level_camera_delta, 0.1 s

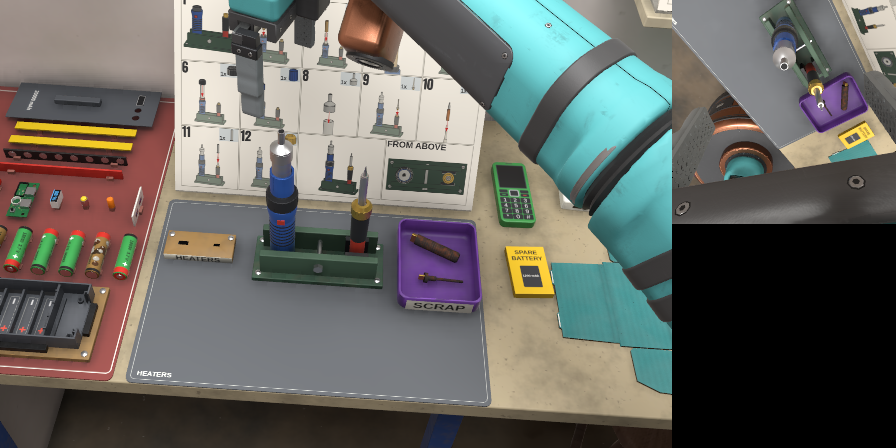R -32 491 608, 0 100 -1, 38 0 92, 110. Camera 814, 4 77 64, 100 -5 0

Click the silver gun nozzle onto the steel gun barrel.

R500483500
